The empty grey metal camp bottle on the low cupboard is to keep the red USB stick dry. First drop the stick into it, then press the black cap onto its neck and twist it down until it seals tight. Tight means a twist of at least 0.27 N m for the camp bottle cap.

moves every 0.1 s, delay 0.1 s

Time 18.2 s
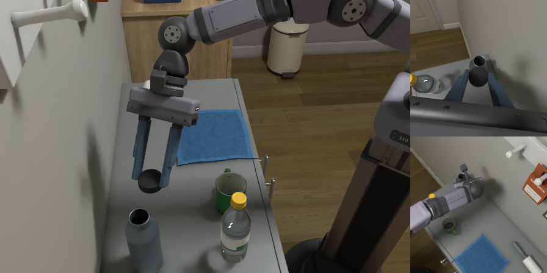C544 R472646369481581445405500532048e560574414

R489499467
R493500478500501501500
R497500489
hold
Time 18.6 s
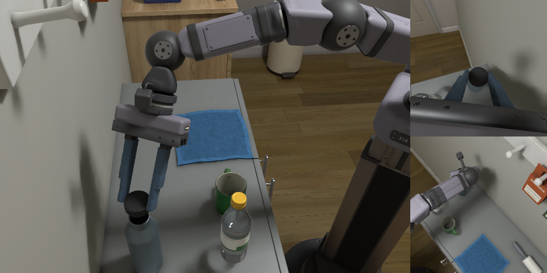C544 R469646359480581445406500533048e558580409

R499500500499500500500
hold
hold
R501505503495500502500
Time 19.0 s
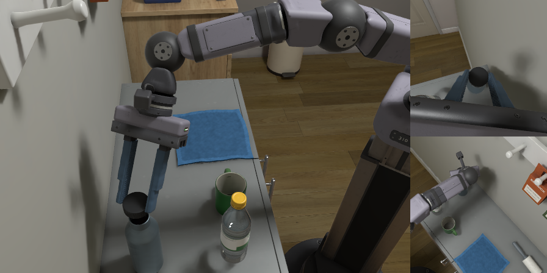C544 R469646359480581444406500533048e558581409

R502509506489500504500
R501511509487500505500
R501511508488500504500
R500511502492500503500
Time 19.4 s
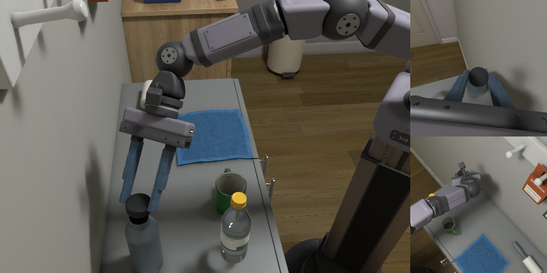C544 R469650362476569432406500533048e559577415

R498510497
R498507494
R498504493
R499503495506500498500
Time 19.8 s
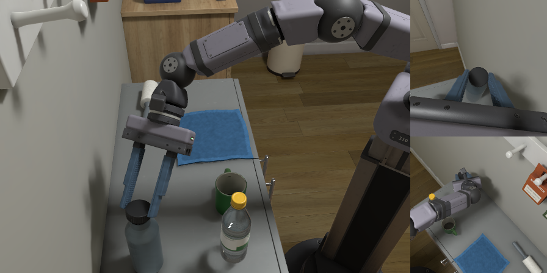C544 R469653360475567430406500533048e558580415

R500505497512500495500
R500510498514500495500
R500514500512501496500
R500510501507501498500
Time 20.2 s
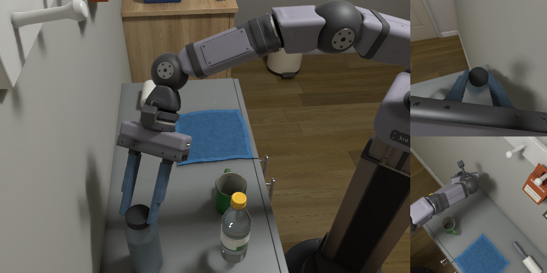C544 R468657359479579443406500534048e557583410

hold
hold
R500506501
hold
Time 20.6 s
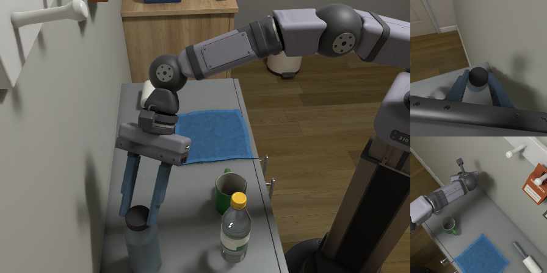C544 R468657359479580444406499534048e557584409

hold
R500514501502510498500
R499520501503521497500
R500522502503530497500
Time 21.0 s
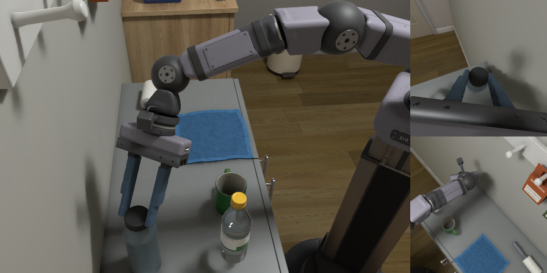C544 R468657359472581448412500548048e559578408

R501522503502536497500
R501522504502534497500
R501522503502529497500
R502522503502525497500
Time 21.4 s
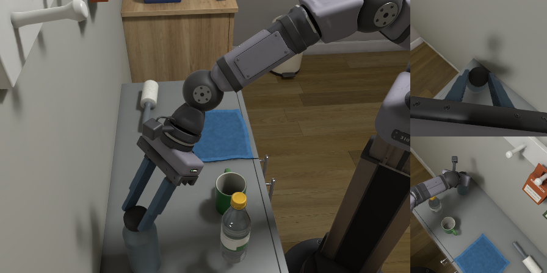C544 R467657359451581467444500583048e567567402

R503522503501522497500
R503522502501520497500
R503522502501520497500
R503522502500521496500
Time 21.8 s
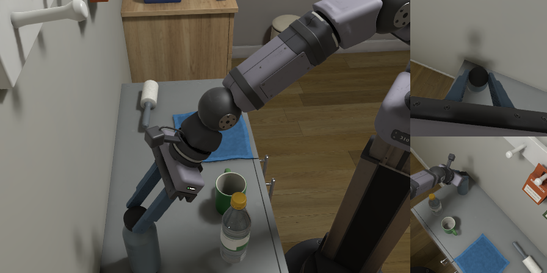C544 R467657360444581484472499596048e569566396

R503523502500523496500
R503523503500527496500
R504523503500533497500
R504521503499537497500
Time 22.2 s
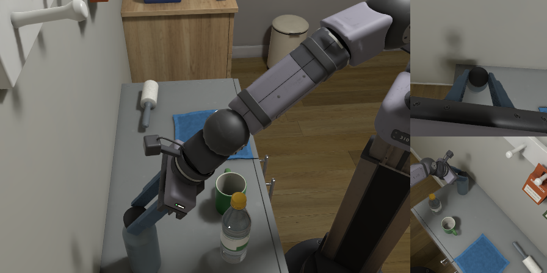C544 R467657360441581507511499599048e569571388

R504513504499534498500
R503504503499527499518
R503502503499516499500
hold
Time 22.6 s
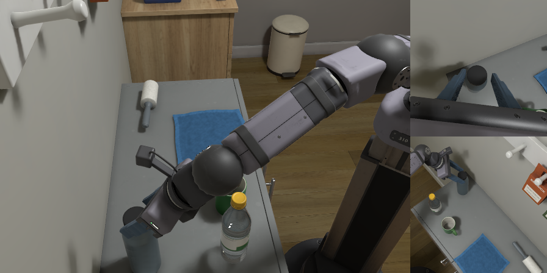C544 R467658361449581529548499587066e567585381

hold
R501500500500498500500
R499500499500490500500
R499499499500480500500
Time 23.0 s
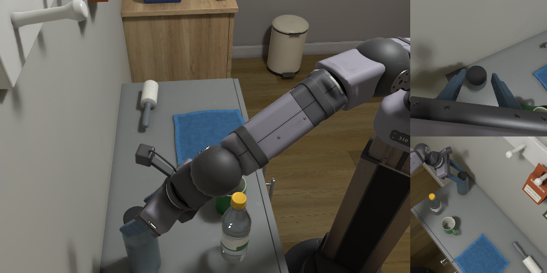C544 R467657361447581526544500590066e568581382

R500498500500469500500
R500499499500463500500
R500500498500466500500
R500501498500472500500
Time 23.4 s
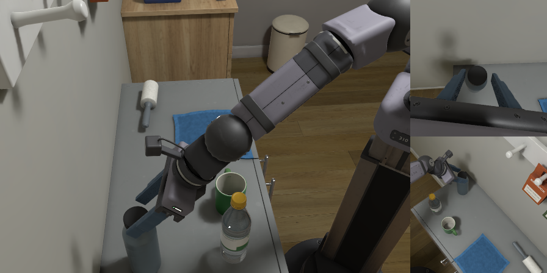C544 R467657361441581499497499600066e571566392

R500501498500477500500
R500500500500479500500
R500500500500480500500
R500501500500481500500
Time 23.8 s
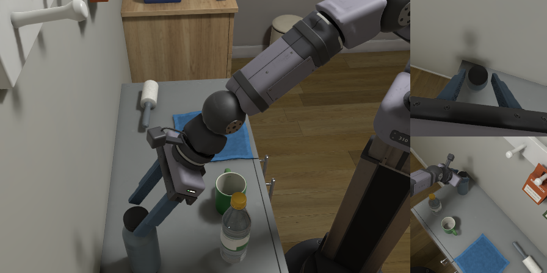C544 R468657360445581480466500594066e570564398

R500501499500481500500
R501500498501479500500
R501500498501476500500
R500500498500471500500
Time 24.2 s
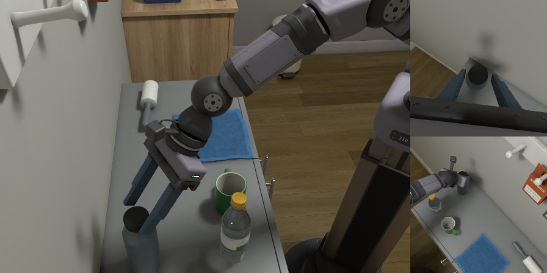C544 R468657360454581465439500579066e567566403

R500500498500465500500
R501500498500464500500
R502501499500469500500
R502501499499479500469
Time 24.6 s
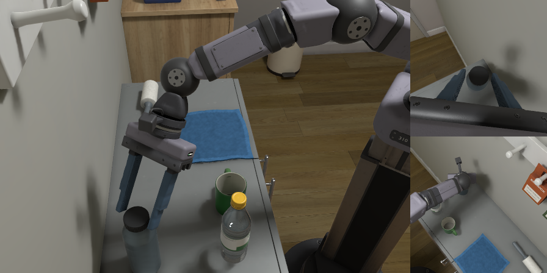C544 R468657359476581447409500541066e558580408

R501500500
R501500500500498501500
hold
R500500500500500500500
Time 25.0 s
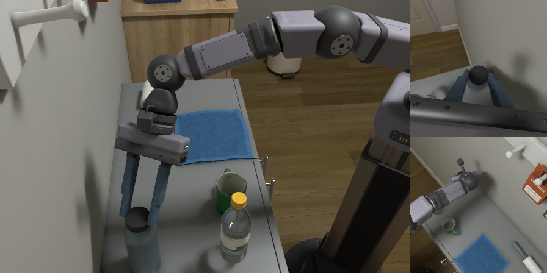C544 R469657359480581445406500533048e556584409

hold
hold
hold
R500508499501500499500
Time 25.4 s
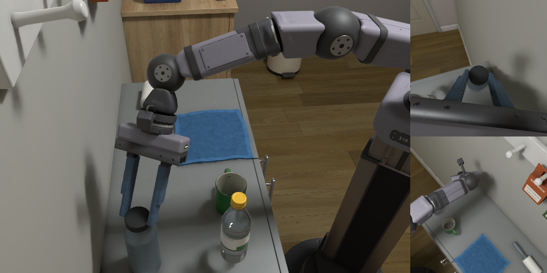C544 R468657359480581445406500533048e556585409

R500516499502502499500
R499519500502510498500
R499521500502520498500
R500522499503530499500
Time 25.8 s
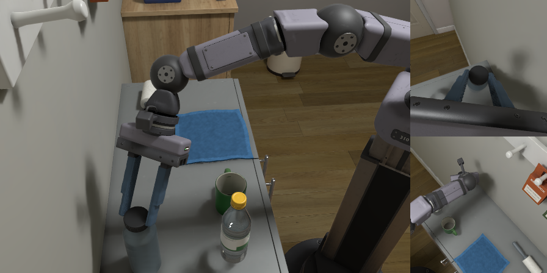C544 R468657359473581448412501547048e558580408

R500522501503536498500
R500522501503534498500
R500522501503529498500
R500522501503525497500
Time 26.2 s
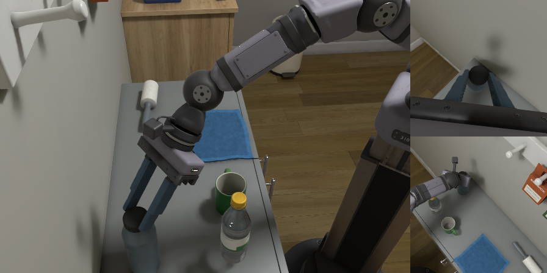C544 R468658360452581467444501583048e567567402

R500522501502522497500
R501522501502520497500
R502522501502519497500
R502523502502521496500
